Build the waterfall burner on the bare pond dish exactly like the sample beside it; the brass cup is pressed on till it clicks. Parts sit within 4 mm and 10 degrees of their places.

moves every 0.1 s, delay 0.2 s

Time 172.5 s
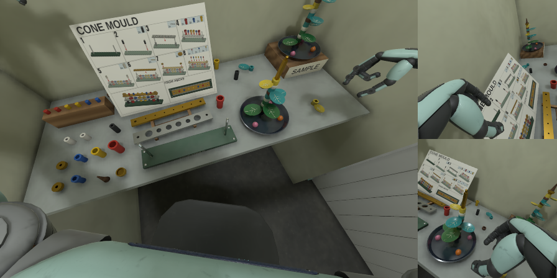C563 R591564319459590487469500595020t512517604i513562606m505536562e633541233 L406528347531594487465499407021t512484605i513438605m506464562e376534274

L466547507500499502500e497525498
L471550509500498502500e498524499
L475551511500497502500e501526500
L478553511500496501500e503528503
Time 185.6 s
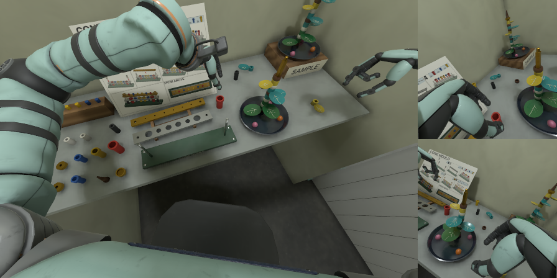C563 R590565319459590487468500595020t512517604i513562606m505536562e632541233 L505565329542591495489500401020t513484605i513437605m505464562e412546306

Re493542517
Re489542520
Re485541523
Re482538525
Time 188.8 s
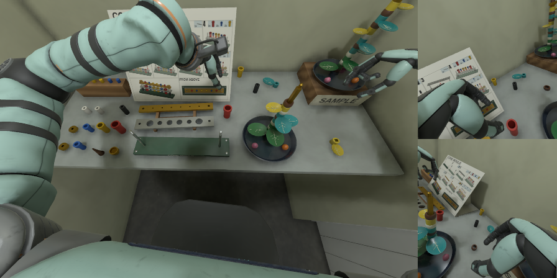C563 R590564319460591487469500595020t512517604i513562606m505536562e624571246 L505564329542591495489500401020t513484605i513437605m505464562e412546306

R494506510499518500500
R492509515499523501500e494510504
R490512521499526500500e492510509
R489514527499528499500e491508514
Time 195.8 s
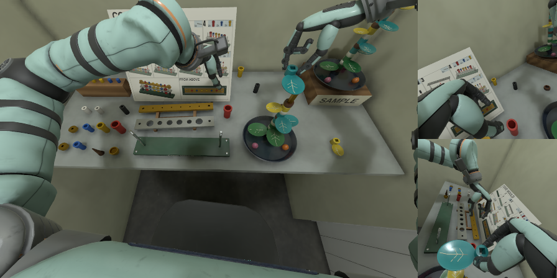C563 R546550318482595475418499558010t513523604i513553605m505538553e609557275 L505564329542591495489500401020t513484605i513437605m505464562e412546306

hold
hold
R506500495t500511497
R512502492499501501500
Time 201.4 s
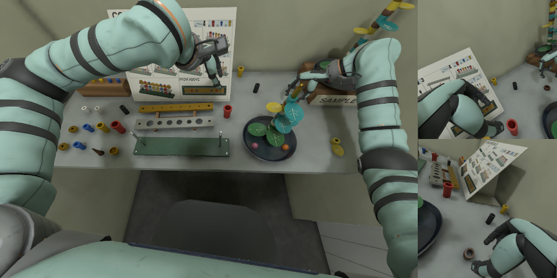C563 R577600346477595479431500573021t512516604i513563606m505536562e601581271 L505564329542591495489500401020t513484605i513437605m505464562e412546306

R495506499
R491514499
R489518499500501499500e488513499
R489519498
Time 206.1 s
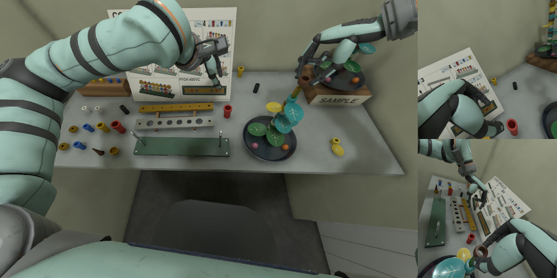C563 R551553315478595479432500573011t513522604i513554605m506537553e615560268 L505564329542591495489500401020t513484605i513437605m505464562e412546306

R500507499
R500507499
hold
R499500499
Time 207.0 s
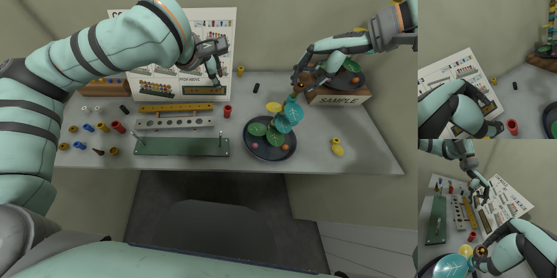C563 R551557315478595479432500573011t513522604i513554605m506537553e615564267 L505564329542591495489500401020t513484605i513437605m505464562e412546306

R499510499
R499505499
hold
hold
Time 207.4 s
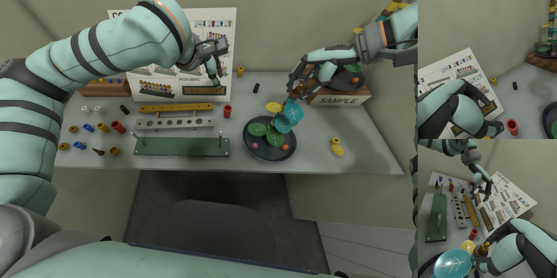C563 R551563315478595479432500573011t513522604i513554605m506537553e614569265 L505565329542591495489500401020t513484605i513437605m505464562e412546306

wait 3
Rt500505499i501496499
Rt499500500i500499500
Rt500499500i500501500
Rt500498500i500502500
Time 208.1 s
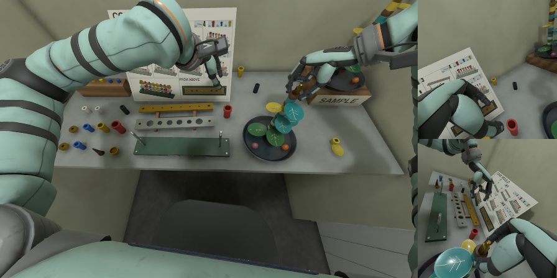C563 R551563315478595479432500573011t513522604i513554605m506537553e614569265 L505565329542591495489500401020t513484605i513437605m505464562e412546306

Rt500498500i500502500
Rt500498500i500503500
Rt500496500i500505500m500499503
Rt500498500i500505500m500499506
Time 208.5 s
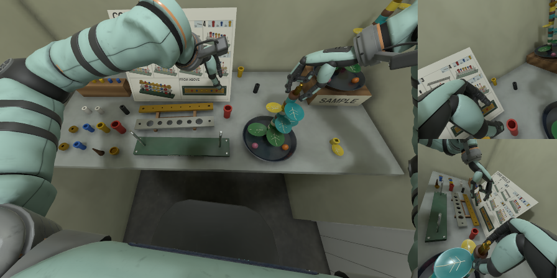C563 R551563315478595479432500573015t512519604i513556605m506537553e614569265 L505565329542591495489500401020t513484605i513437605m505464562e412546306

Rm500499506
Rm500500505
R504493500500501500500m500500503
R512485501500503501500m500500502
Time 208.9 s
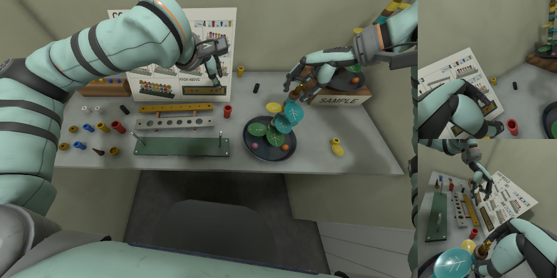C563 R551563315478595479432500573019t512517604i513561605m506536559e614569265 L505564329542591495489500401020t513484605i513437605m505464562e412546306

R523482500499507502500
R534486497498512504500e515494481
R540495494497517507500e516505471
R543507492496522509500m500501501e516515462
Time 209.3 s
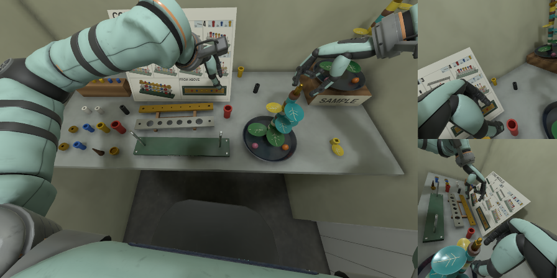C563 R559558315474594480438499578020t512517604i513562605m506536562e619565260 L505565329542591495489500401020t513484605i513437605m505464562e412546306

R541516492497525509500e512523458
R536521492498527509500e506528459
R530523492499528507500e500530461
R525524492500528505500e496529464
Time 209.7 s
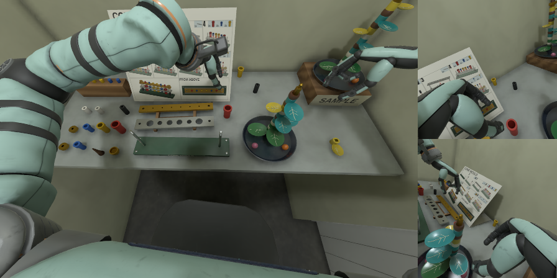C563 R576562313455589488468496595020t512517604i513562605m506537562e624574242 L505564329542591495489500401020t513484605i513437605m505464562e412546306

R523524491500528503500e493526466
R521524490500528501500e492523468
R521524489499529499500e491519470
R521524487498529497500e491516472
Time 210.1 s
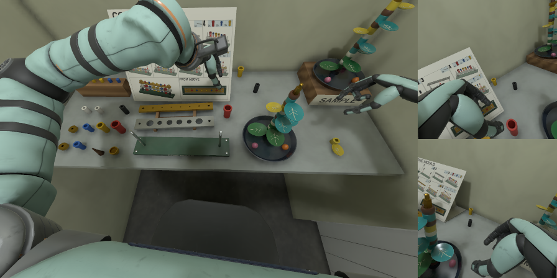C563 R587571310448585507505495600020t512517604i513562605m506537563e623583230 L505564329542591495489500401020t513484605i513437605m505464562e412546306

R522525486497529496500e491514473
R524526484496529496500e491512475
R524527483496528497500e490511477
R523529483495526497500e489511480
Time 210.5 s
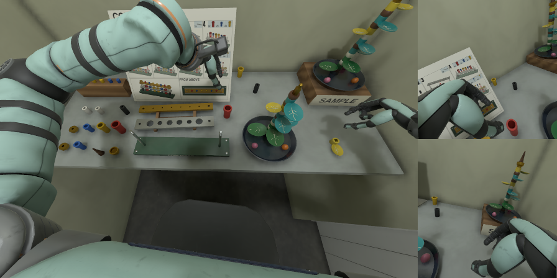C563 R599584305459587527552497585020t512517604i513562605m506537563e618592214 L505565329542591495489500401020t513484605i513437605m505464562e412546306

R519527486496522497500e489511486
R512522490497517498500e490511492
R506515494498511499500
R502506498499505499500
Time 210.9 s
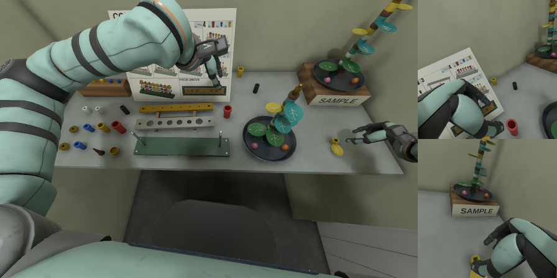C563 R608595300472590534577499564020t512517604i513562605m506537563e614596207 L505565329542591495489500401020t513484605i513437605m505464562e412546306

hold
hold
hold
hold
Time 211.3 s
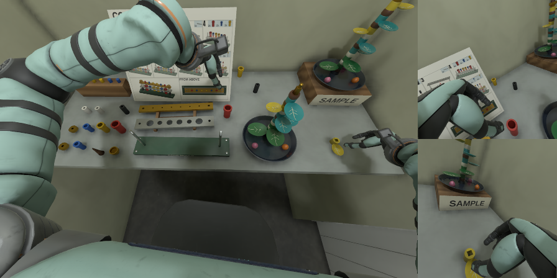C563 R610600298476591535583500556020t512517604i513562605m506537563e612598206 L505564329542591495489500401020t513484605i513437605m505464562e412546306

hold
R498498499
hold
R499498500
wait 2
R499505504500502500500
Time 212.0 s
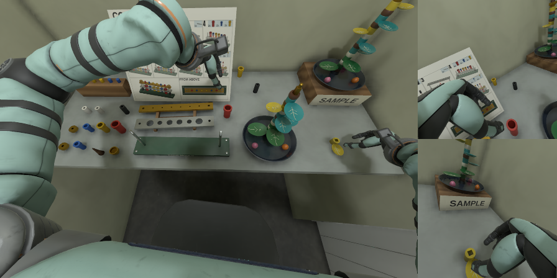C563 R610600299476591535583500556020t512517604i513562605m506537563e612598206 L505564329542591495489500401020t513484605i513437605m505464562e412546306

R498513509500503500500
R498517511500504500500
R498518510500504500500
R499516507
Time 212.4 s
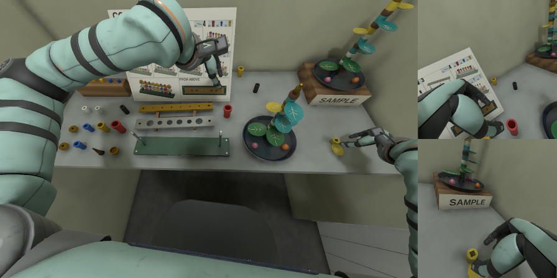C563 R609604302477591536584500554020t512517604i513562605m506537563e610601209 L505564329542591495489500401020t513484605i513437605m505464562e412546306

R499512503
R499506500
hold
hold
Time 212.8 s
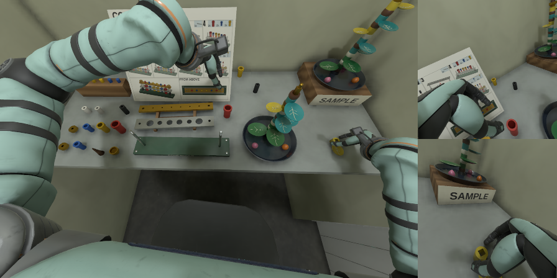C563 R609610304478591536586500551020t512517604i513562605m506537563e608603209 L505564329542591495489500401020t513484605i513437605m505464562e412546306

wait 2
R499498499t500503500i500498500
Rt500505500i500495500
Rt500505500
Rt500505500i500495500
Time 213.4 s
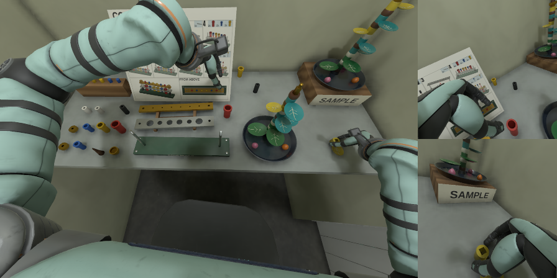C563 R609611304478591536586500551017t512519604i513560605m506537563e607603209 L505564329542591495489500401020t513484605i513437605m505464562e412546306

Rt500504500i500495500
Rt500504500i500495500
Rt500501500i500499500
Rt501504499i501495499m500500499
Rt501509497i501491497m500500497
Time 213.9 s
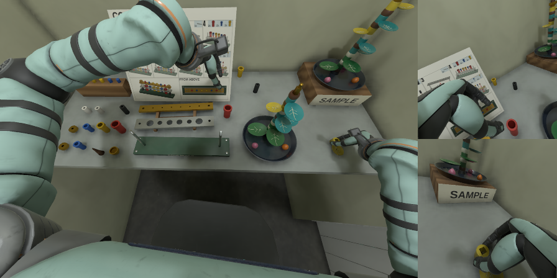C563 R609611304478591536586500551011t512523605i513556606m506537563e607603209 L505564329542591495489500401020t513484605i513437605m505464562e412546306

hold
Rt500510497i501490497m500500497
Rt501510498m500500497
R499497499
R496490500500496500500m500500497
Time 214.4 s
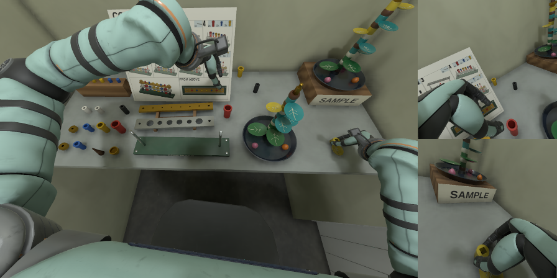C563 R609611304478591536586500551009t513524604i513554605m506537559e607603209 L505564329542591495489500401020t513484605i513437605m505464562e412546306

R492482501500490500500
R487474503500484500500
R482468506501479500500m500500498
R478465510501475500500
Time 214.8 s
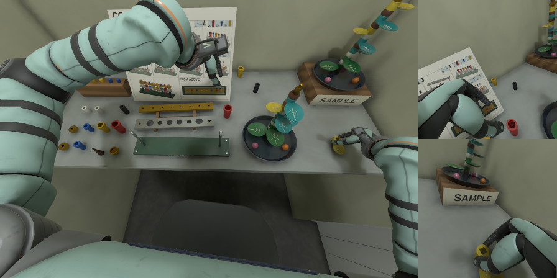C563 R607606305475591534580500560009t513524605i513554605m506537556e612599210 L505564329542591495489500401020t513484605i513437605m505464562e412546306

R475463512500473500500
R473461513500473500500m500501498
R471460513501473500500e514476534
R470460513501473500500e510477537
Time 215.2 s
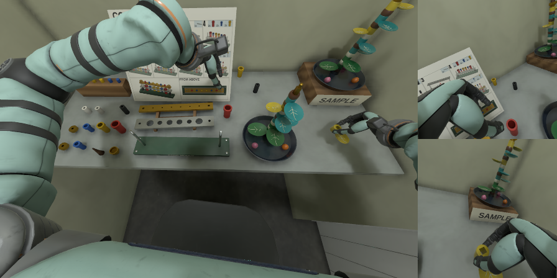C563 R597591309465591522553499585009t513524605i513554605m506537554e621588220 L505564329542591495489500401020t513484605i513437605m505464562e412546306

R469460512501473500500e508474538
R467460510501473500500e505473540
R465459508500472501500e502473542
R463459506500472501500e498472543
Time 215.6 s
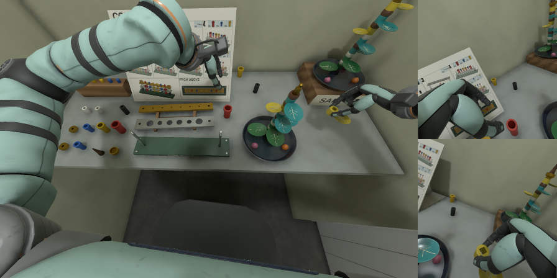C563 R585577314460591509520499598010t513524605i513554605m506538553e624580232 L505565329542591495489500401020t513484605i513437605m505464562e412546306

R462460504500473501500e493473542
R463463501499475501500e490475540
R465468498499477501500e487479537
R472476497500482501500
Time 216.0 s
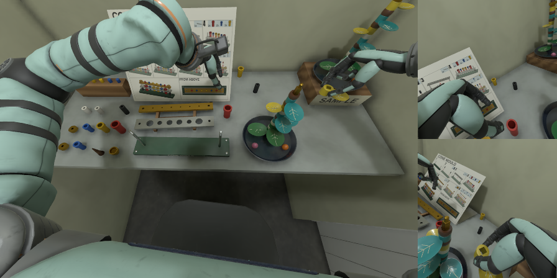C563 R568558317460591490474499596010t513524605i513554605m506538553e623565254 L505565329542591495489500401020t513484605i513437605m505464562e412546306

R481484498500487501500
R491492498500493501500
R497497498
hold
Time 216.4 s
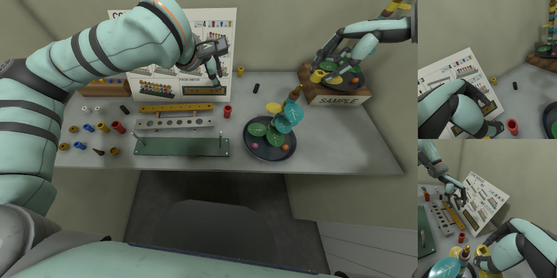C563 R558550316463591479451500587010t513524605i513554605m506538553e620559262 L505565329542591495489500401020t513484605i513437605m505464562e412546306

hold
R492500498500498499500
R486502496500497499500t500510497
R485502496501497499500
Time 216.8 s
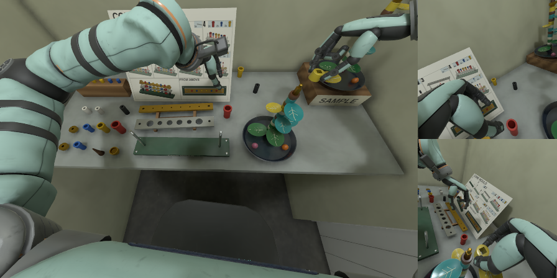C563 R557550316463590479451500587010t513524605i513554605m506538553e620560262 L505565329542591495489500401020t513484605i513437605m505464562e412546306

R488502497
R493502497500499500500
R498502498
R499505499
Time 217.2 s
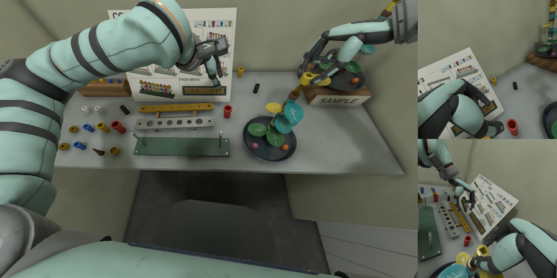C563 R552552315465591478447500585010t512524604i513554605m506538553e618560264 L505565329542591495489500401020t513484605i513437605m505464562e412546306

R499507499
R500507499
R500506499e497509501
R499504499
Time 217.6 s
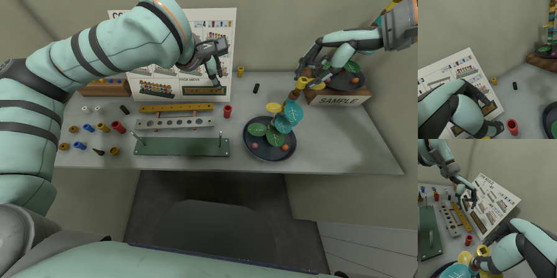C563 R551555314465591478447500585010t512524604i513554605m506538553e618563264 L505565329542591495489500401020t513484605i513437605m505464562e412546306

hold
R499498499500500499500
R499498499
hold
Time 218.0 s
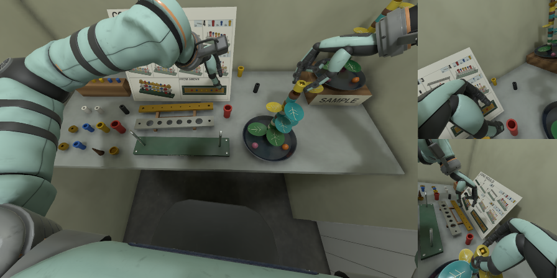C563 R551556314465591478447500585010t512524604i513554605m506538553e617564264 L505564329542591495489500401020t513484605i513437605m505464562e412546306

R499499499
R500504499
R500509499
R499506499
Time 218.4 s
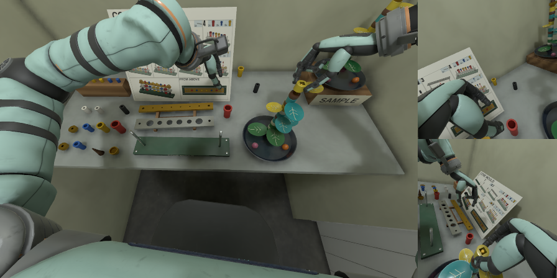C563 R551556314466591478447501585010t512524604i513554605m506538553e617564264 L505564329542591495489500401020t513484605i513437605m505464562e412546306

hold
hold
Rt500510498i501492498 Lt500501500
Rt500505499i501496499 Lt500503500i500497500
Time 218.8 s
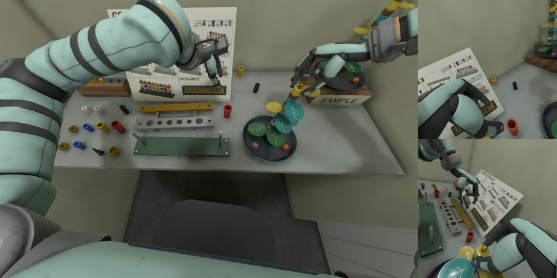C563 R551559314466591478447500585010t512524604i513554605m506538553e617566263 L505564329542591495489500401020t513484605i513437605m505464562e412546306

Rt500499500i500501500
hold
Rt500498500i500501500
Rt500498500i500502500 Lt500501500
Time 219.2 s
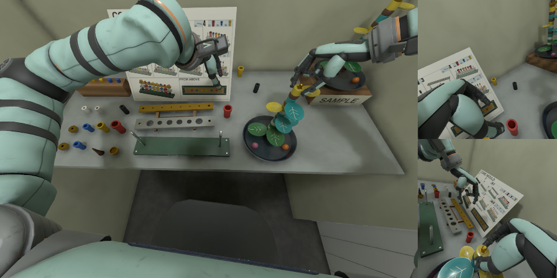C563 R551559314466591478447500585012t512522605i513555605m506538553e617566263 L505564329542591495489500401024t513486605i513435605m505464563e412546306

Rt500497500i500503500
Rt500495500i500505500m500499504
Rt500496500i500505500m500500505
Rm500500505
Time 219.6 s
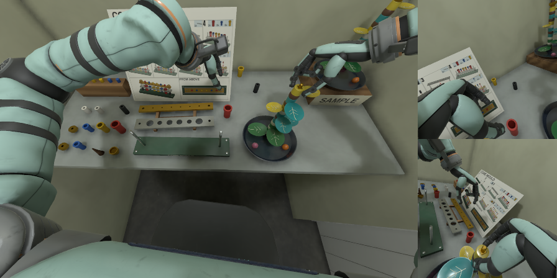C563 R551559314466591478447500585015t512520605i513557605m506538553e617566263 L505564329542591495489500401025t513487605i513435605m505463563e412546306

Rm499500505
R504493501 L493497498500502499500
R511485503500501500500m500499504 L482494497499506499500
R519484506500502499500 L468492496498510498500
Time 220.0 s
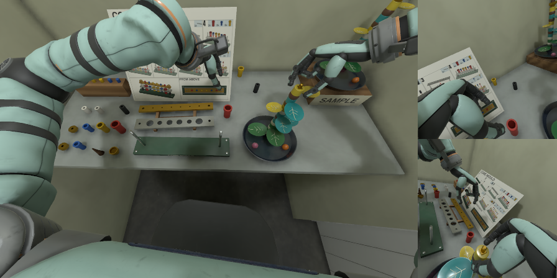C563 R552559314466591478447501585020t512517605i513562605m505537559e618565263 L505564329542591495488500401025t513487605i513434605m505463563e411546305

R526490510501502498500e503494498 L455492493497513496500
R533502512502503498500e502506493 L447494490497515495500
R538517512503504499500e503517487 L443498488496515496500
R540530508502505500500e502527482 L443503486496515497500e455506451
